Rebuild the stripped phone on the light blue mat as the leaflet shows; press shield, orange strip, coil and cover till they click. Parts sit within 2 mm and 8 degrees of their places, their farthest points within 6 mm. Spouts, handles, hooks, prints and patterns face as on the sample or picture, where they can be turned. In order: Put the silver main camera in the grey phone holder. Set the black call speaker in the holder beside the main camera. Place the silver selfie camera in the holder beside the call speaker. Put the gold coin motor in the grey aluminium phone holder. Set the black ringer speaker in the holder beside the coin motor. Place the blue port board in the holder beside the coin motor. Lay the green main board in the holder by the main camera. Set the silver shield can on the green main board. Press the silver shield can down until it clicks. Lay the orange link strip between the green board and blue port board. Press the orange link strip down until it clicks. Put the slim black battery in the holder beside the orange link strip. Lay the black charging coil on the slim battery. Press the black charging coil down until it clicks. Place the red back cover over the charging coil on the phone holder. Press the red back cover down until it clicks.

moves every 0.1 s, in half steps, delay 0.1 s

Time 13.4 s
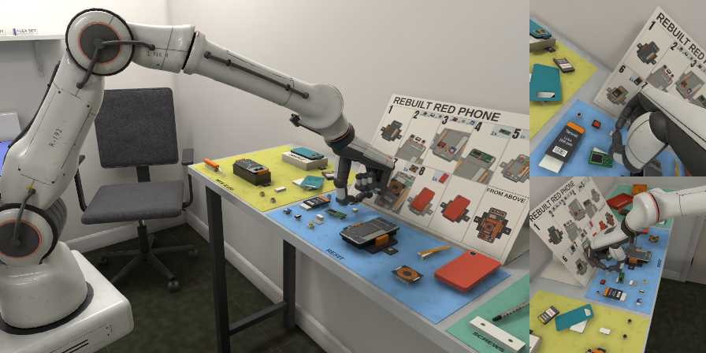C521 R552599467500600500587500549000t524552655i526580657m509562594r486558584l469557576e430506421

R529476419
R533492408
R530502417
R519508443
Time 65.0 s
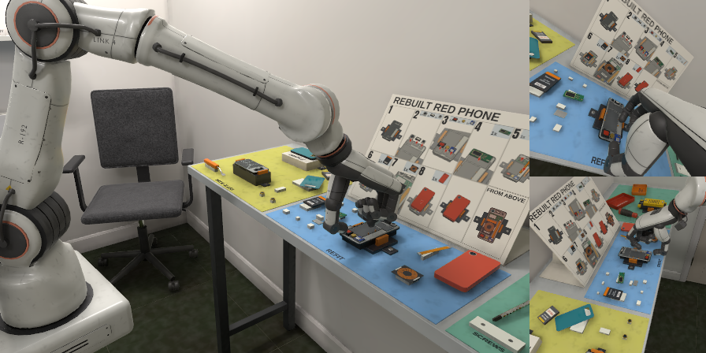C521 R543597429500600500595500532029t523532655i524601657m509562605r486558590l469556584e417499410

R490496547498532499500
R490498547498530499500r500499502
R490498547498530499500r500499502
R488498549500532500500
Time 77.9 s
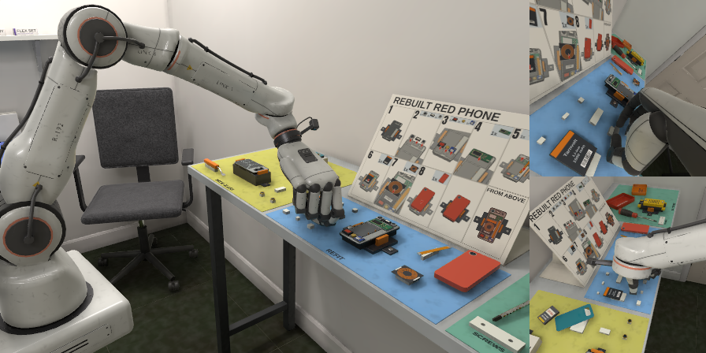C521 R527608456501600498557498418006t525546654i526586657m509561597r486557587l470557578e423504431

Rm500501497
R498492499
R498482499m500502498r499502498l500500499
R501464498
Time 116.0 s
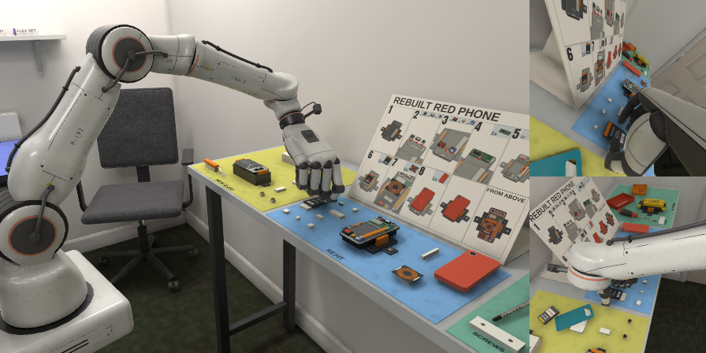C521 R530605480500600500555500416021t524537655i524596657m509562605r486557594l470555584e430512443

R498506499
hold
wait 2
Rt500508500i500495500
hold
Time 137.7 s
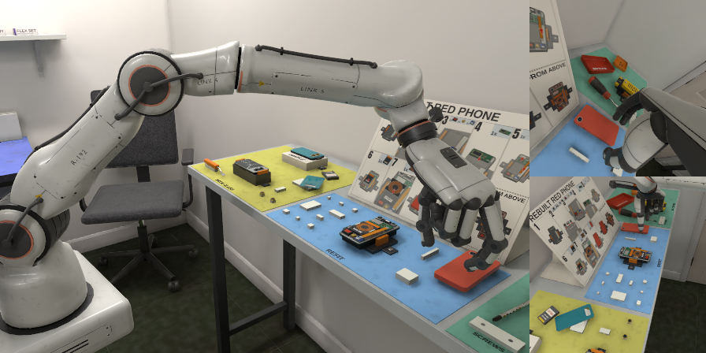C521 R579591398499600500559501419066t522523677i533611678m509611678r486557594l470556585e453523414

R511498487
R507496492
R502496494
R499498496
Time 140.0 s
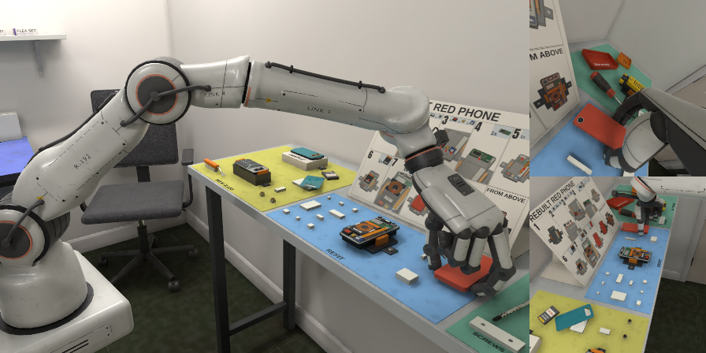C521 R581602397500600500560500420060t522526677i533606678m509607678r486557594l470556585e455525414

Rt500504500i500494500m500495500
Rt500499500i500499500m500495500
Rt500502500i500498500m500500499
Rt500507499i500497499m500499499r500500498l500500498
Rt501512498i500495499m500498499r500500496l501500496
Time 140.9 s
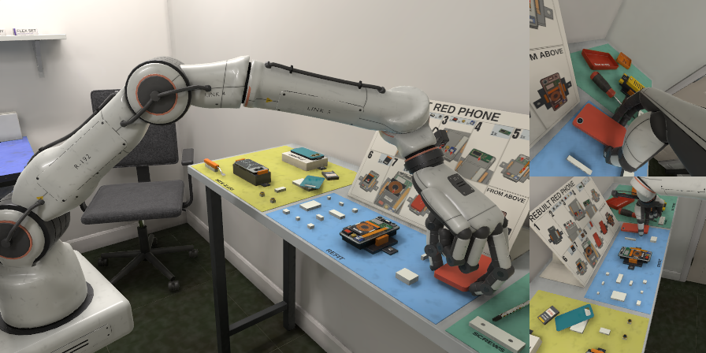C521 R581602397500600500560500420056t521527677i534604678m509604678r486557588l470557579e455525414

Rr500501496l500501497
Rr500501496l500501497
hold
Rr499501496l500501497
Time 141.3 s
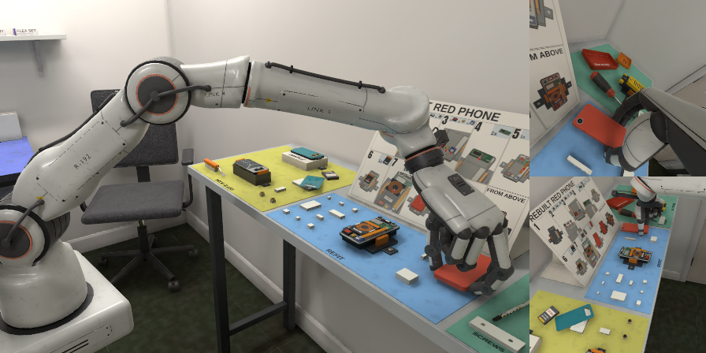C521 R581602397500600500560500420056t521527677i534603678m509604678r486558584l470558576e455525414

hold
R496494501
Rr500502498l500501499
hold
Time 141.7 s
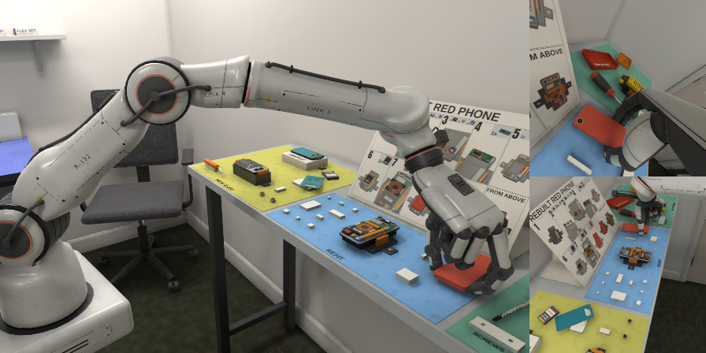C521 R581601397500600500560500420056t521527677i534603678m509604678r486558581l469559573e455525414

R498498499
hold
R498494499
R498486499
R492472504
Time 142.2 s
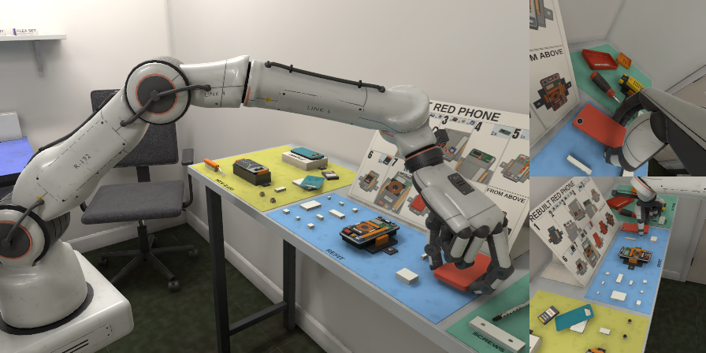C521 R581601397500600500560500420056t521527677i534603678m509604678r486560580l469560573e455525414

R487456508500502500500
R468458527
R442472552
R422486571497502501500
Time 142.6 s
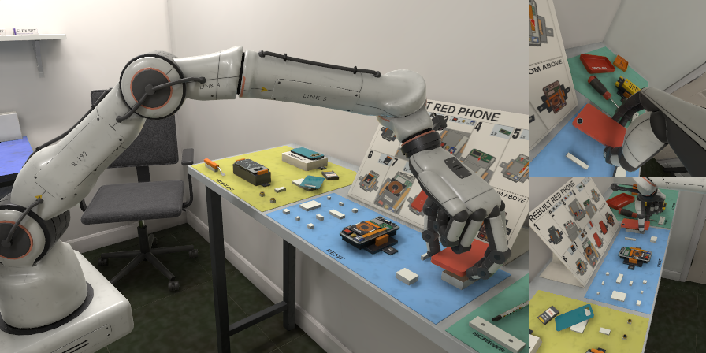C521 R577594401500600500559500419056t521527677i534603678m509604678r486560580l469560573e449518416

R416492573
R416498573499502502500
R417500571501502503500
R423500567501502504500
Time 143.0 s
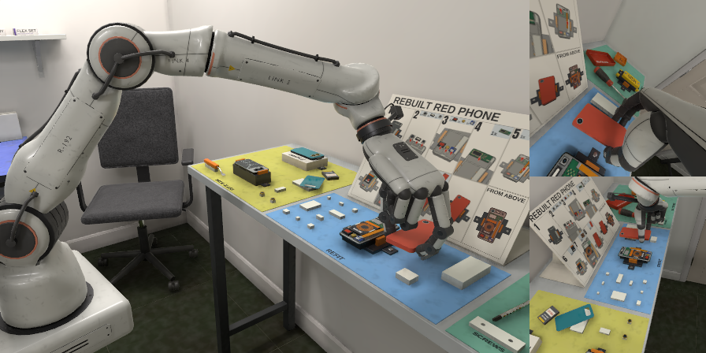C521 R559593416501600499558499419056t521527677i534603678m509604678r486560580l469560573e435508420

R431500561501502504500
R447500545
R465502528499502502500
R480506515
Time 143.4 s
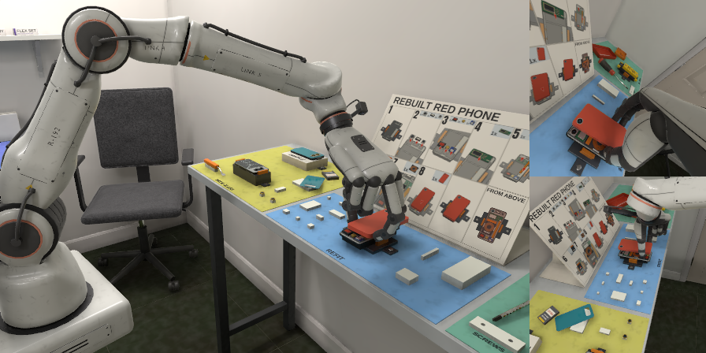C521 R546593428500600499557499418056t521527677i534603678m509604678r486560580l469560573e428505422

R491508508
R497504503501500503500
R498500499501500503500
hold
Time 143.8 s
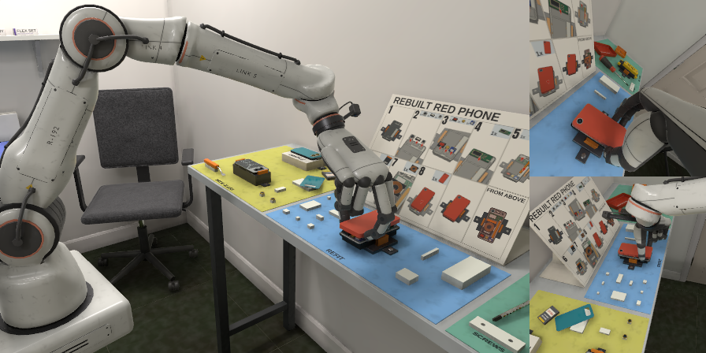C521 R545595430499600499557500418056t521527677i534603678m509604678r486560580l469560573e428505423

hold
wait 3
R498500499
hold
Rt502511498r499501499
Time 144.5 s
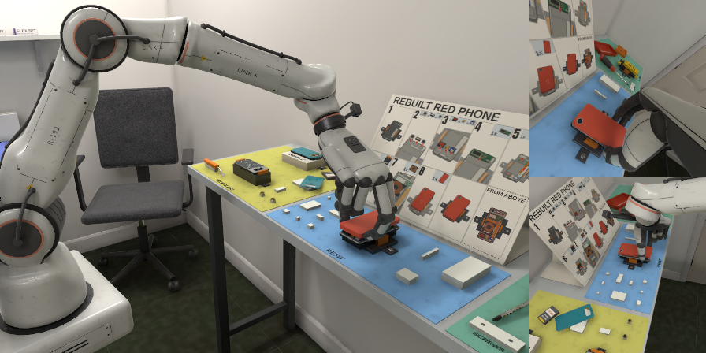C521 R545595429499600499557500418056t521527677i534603678m509604678r486560580l469560573e428505423

hold
hold
R498506499500502500500
R500512500
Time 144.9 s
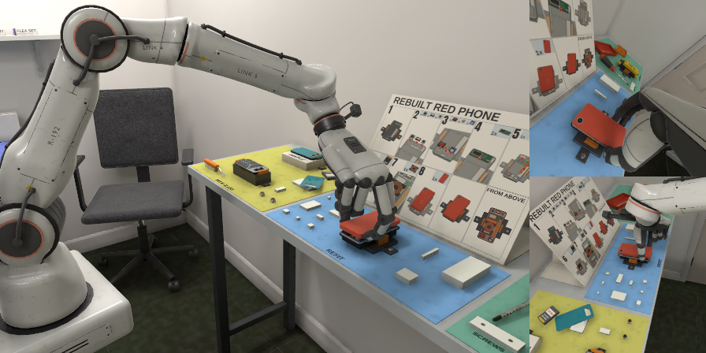C521 R545595429499600499557500418056t522527676i534604678m509604678r485561579l469560573e428505423

R499512502500502500500
R499506502
R498502499
Rt501508499i499495499m500497499
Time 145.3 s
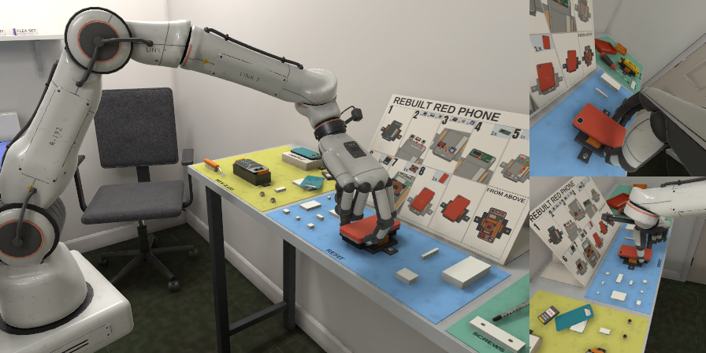C521 R545598430498600499555500417056t522527676i534603678m509604678r485561579l469560573e429506423

Rt500503500i500498500m500499500
Rt500499500i500501500m500501500
Rt500499500i500501500
Rt500498500i500502500m500502500
Rt500498500i500503500m500503500
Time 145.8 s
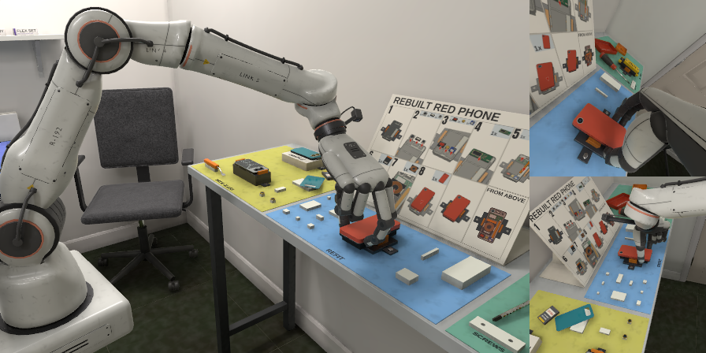C521 R545598430498600499555500417059t522525677i534605678m509605678r485561579l469560573e429506423

Rt500497500
Rt500499500i500503500m500502500r500499502l500499502
Rr501495505l501497507
Rt500501500m500501500r500498509l501498505
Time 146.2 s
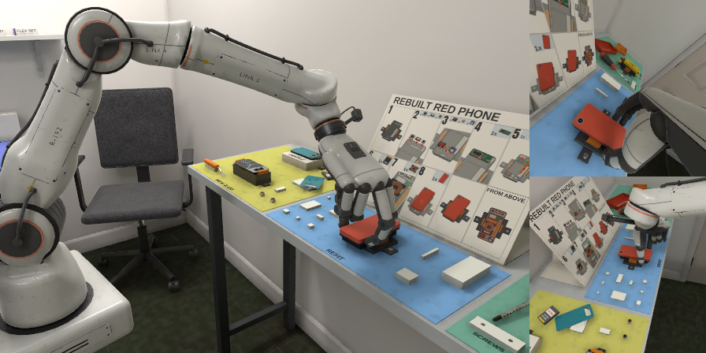C521 R545598430498600499555500417064t522523677i534609678m509608678r486559582l469558575e429506423

Rr500499505l501498507
Rr500500504l501499505
Rr500500503l501498504
Rl501499503
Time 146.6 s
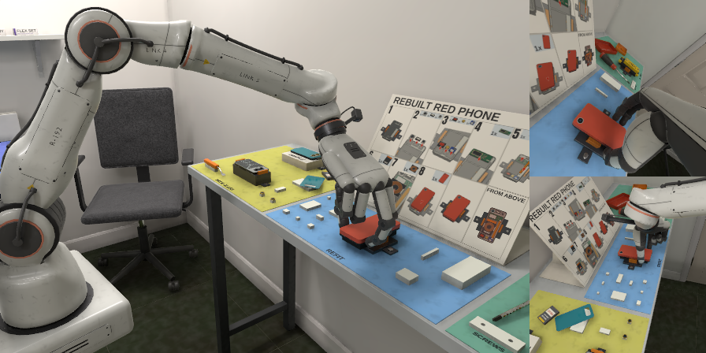C521 R545598430498600499555500417064t522524677i534609678m509609678r486557589l469556583e429506423

R498496499r500500503
R498492499r500500503
R498484499r500500503l500500501
R498480499
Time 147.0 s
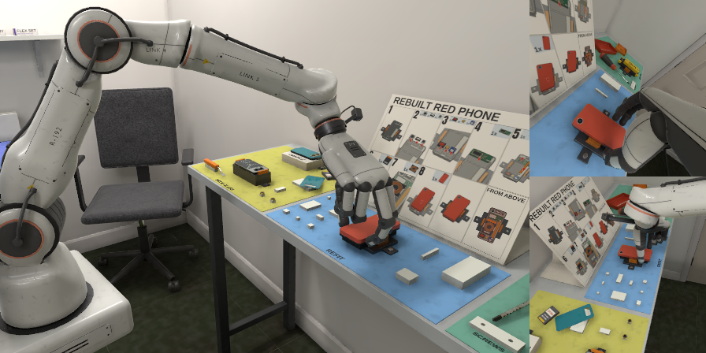C521 R545596430498600499555500417064t522524677i534609678m509609678r486557592l470555584e429506423

R498480499
R498482499t500503500i500496500m500497500r500500501
R500486500t500509500i500491500m500492500l501500500
R502490501t500512500i500487500m500488500
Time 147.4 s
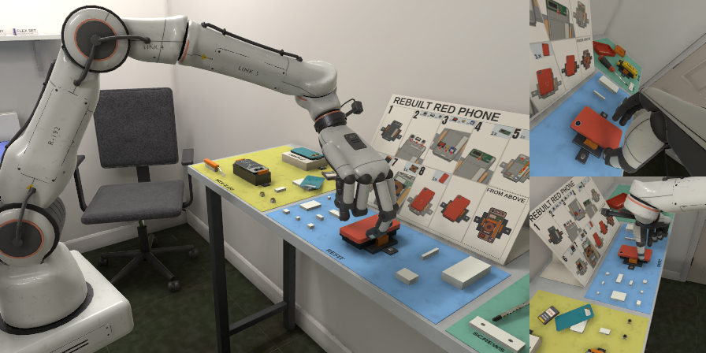C521 R545593430499600499555500417058t522527677i534605678m509606678r486557594l469555585e428505423

R505492504t500511500i500487500m500488500
R506494506t500510500i500492500m500488500
R508496507t500509500i500493500m500495500
R510496508t500503500m500495500
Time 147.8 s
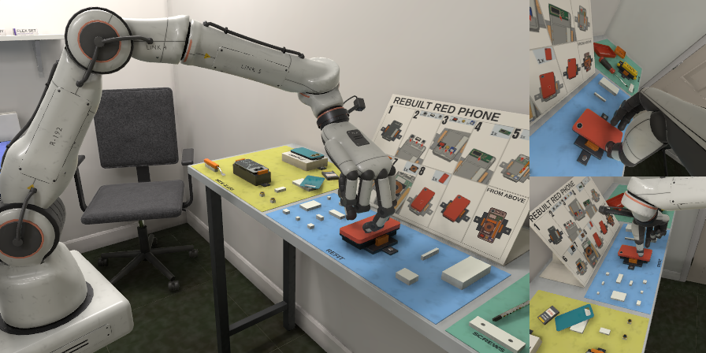C521 R547592431498600499555500417031t522540677i534592679m509591678r486557594l470555585e430506424

R512496508t500504500
R514496509t500502499i500497499m500497499r500500499
R512500508t500502500i500500499m500499500r500500501
R512500508r500500501
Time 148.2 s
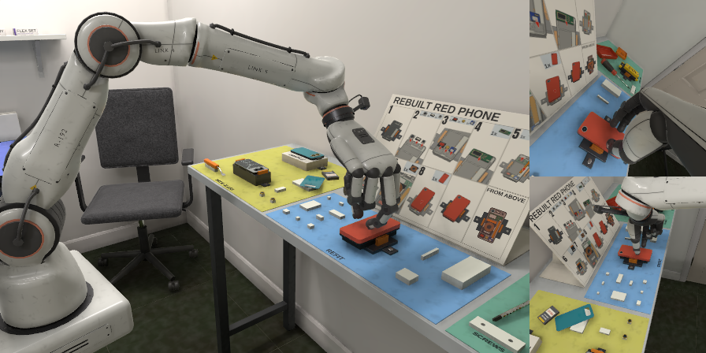C521 R550592433498600499555500417024t522543676i534588678m509589678r486557594l470555585e433508425

R511500506t499500500i500501500
R509502505
R503502503
R501504503
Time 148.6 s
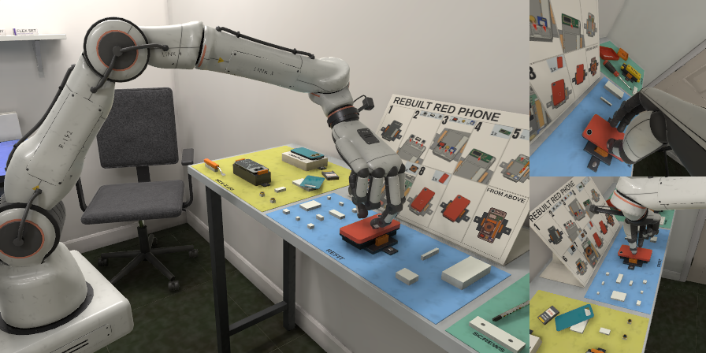C521 R552592434498600499555500417024t521544676i534589678m509589678r486557594l470555585e435510426

R500504500
R498504499
R498506499
R498508499
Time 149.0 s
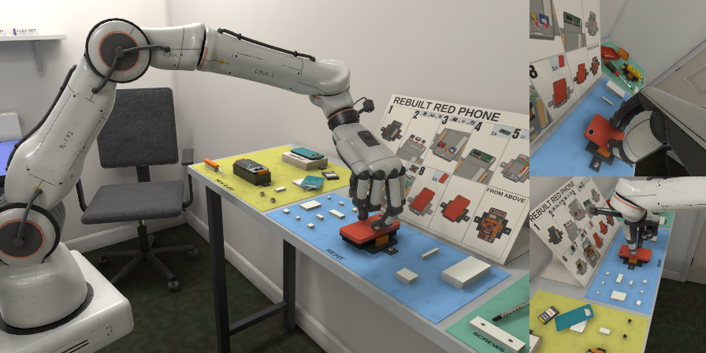C521 R552594435498600499555500417024t521544676i534589678m509589678r486557594l470555585e435510426

R498510499
R498514499r500500499
R498520499
R496524499t501501501i500501501
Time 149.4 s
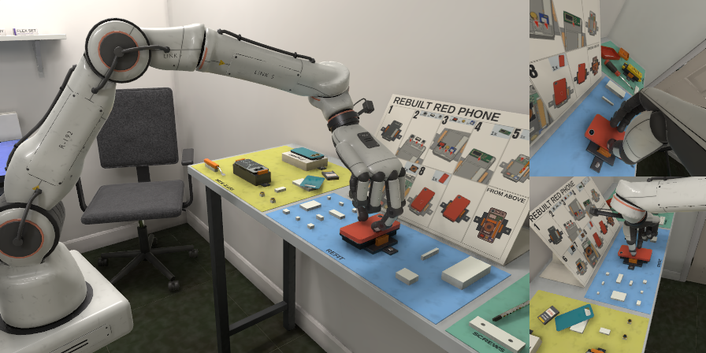C521 R553594435499600499555500417024t520543676i533588677m509589678r486557594l470555585e435510426

R496524499m500501500
hold
Rt502500500
hold
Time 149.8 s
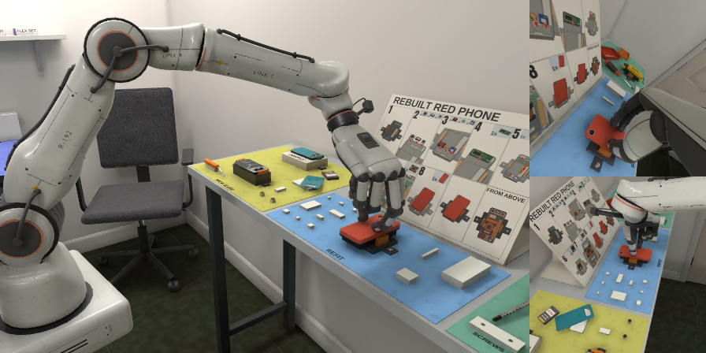C521 R553594435500600500556500417024t520543677i533588678m509589678r486557594l470555585e435510426

hold
R496520499i501502501
R496512499t503501500
R496504499
R498492499i501503500
R498480499
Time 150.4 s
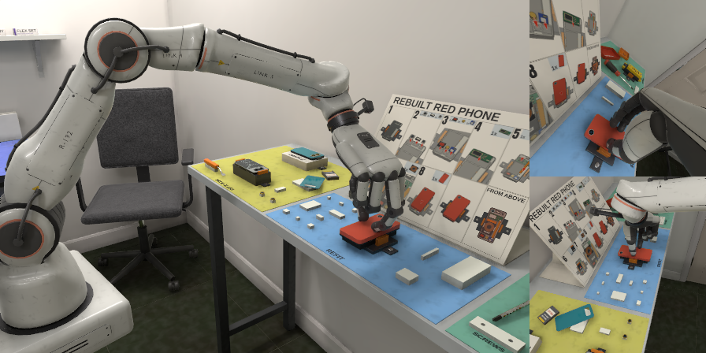C521 R552594435499600499555500417024t523544677i534589678m509589678r486557594l470555585e435510426

R496468499t499498500i500504500m500502500
R488448498t498492500i499507500m500508500
R477430499t498486500i499512500m500513500
R461418497t499483500i500515500m500516500
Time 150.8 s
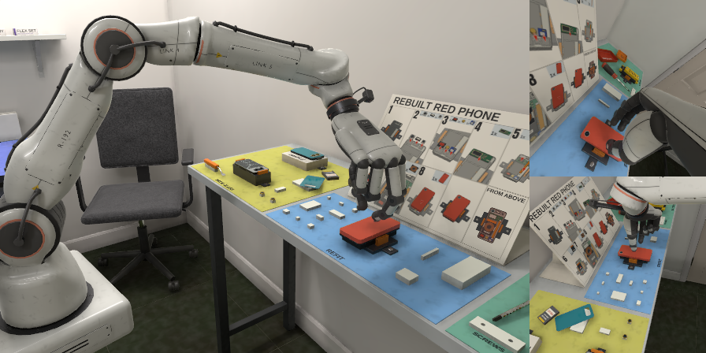C521 R549581434499600499555500417045t521534677i534600678m509599678r486557594l470555585e432507425

R446422497t500482500i500517500m500517500
R448436497t500482500i500517500m500518500
R458452499t500482500i500517500m500518500
R471468499t500482500i500517500m500518500
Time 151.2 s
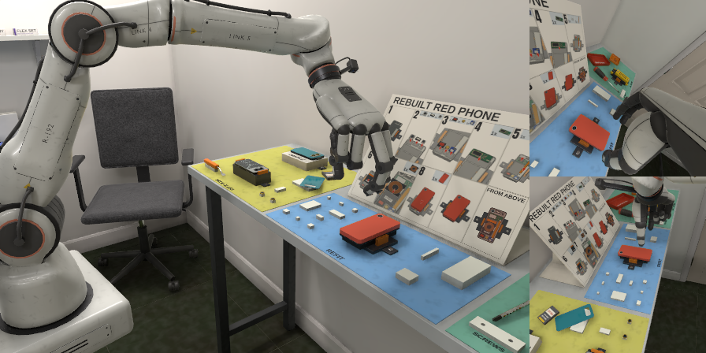C521 R540569434499600499555500417084t521514677i534619678m509619678r486557594l470555585e422502422

R480480497t500482500i500517500m500517500
Rt500482500i499513500m500517500
R496496499t501488500i500513500m500517500
Rt501488498i500510500m500513500
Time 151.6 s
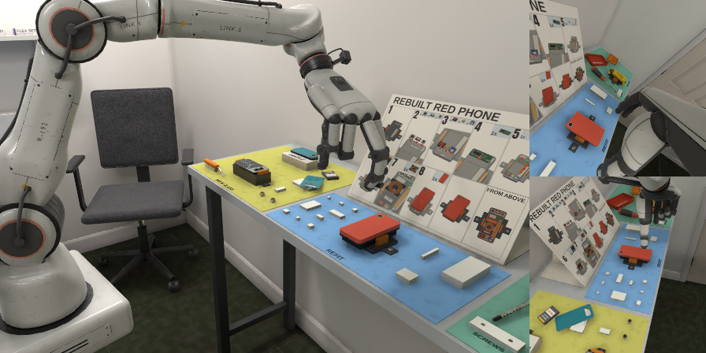C521 R538567434499600499555500417131t521491677i534641679m509644678r486557594l470555585e420501422

hold
Ri500505499
Ri500504499
hold
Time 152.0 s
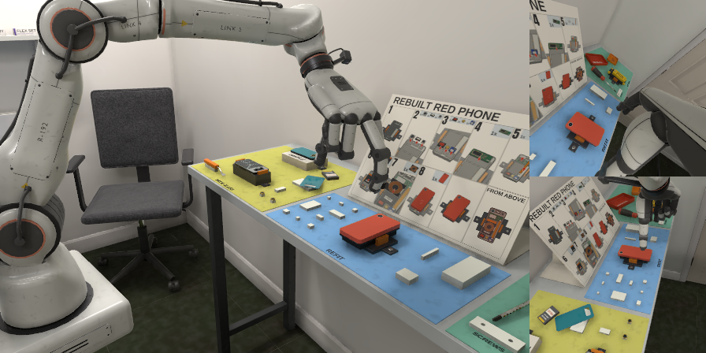C521 R538567434498600499555500417136t522485675i534647677m509649678r486557594l470555585e420501422

hold
hold
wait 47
R503504499
R506510500t500508502i500495501m500498500
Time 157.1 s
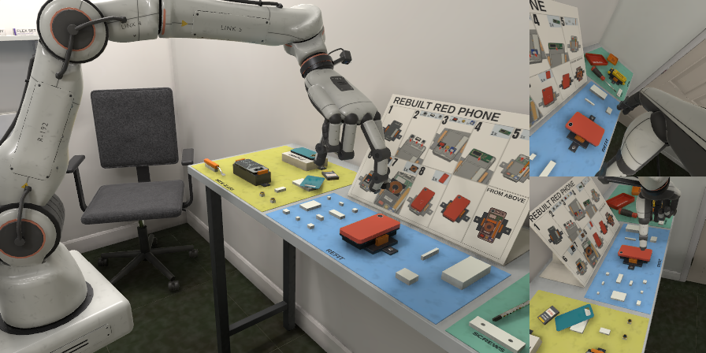C521 R538568434498600499555500417136t522485675i534649677m509649678r486557594l470555585e420501422

R511514499t500514502i500489501m500492500
R511514499t500516501i500486501m500489500
R509514499t499512500i500489500m500489500
R508512501t499510500i500489500m500488500
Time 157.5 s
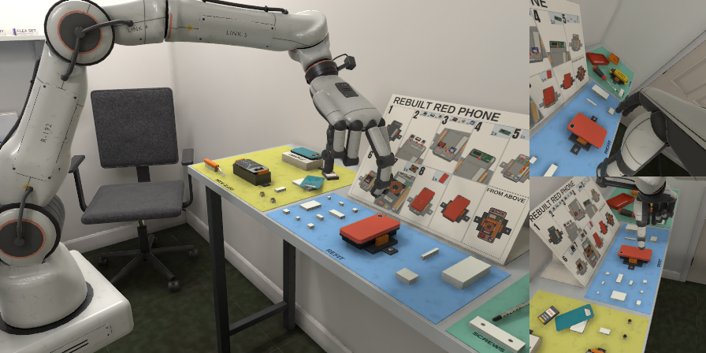C521 R541571434498600499555500417113t522501677i534634678m509638678r486557594l470555585e423502423

R508512501t499512500i500489500m500488500
R508514501t500513500i500489500m500488500
R509514499t500511500i500489500m500488500
R509512499t500509500i500489500m500488500
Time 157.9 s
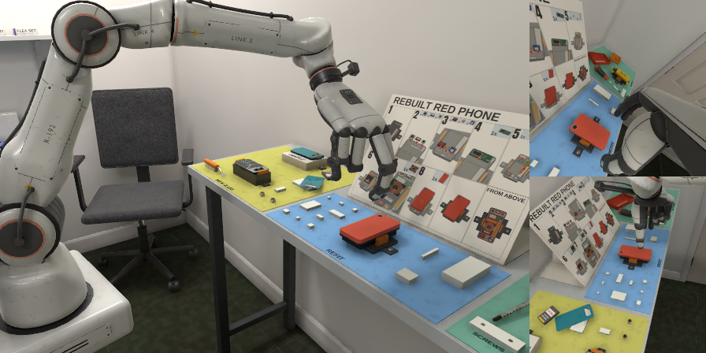C521 R543574434498600499555500417085t521515677i534620678m509623678r486557594l470555585e425504423

R508510501t500509500i500489500m500488500
R508512501t500508500i500488500m500488500
R509512499t500509500i500488500m500488500
R509512499t500509500i500487500m500487500
